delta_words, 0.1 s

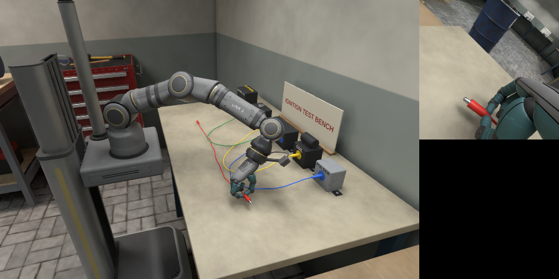R 82 516 593, 5 99 -11, -94 1 -35, 0, tips 15 30 89, 17 45 90, 5 36 61. Base. Camera 535, -2 47 88, 100 3 0

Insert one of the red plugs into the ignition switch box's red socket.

R up 29 away 41 tipaway 1 ccw 6 tipright 2t501504498i501495498m500500497 B500500500
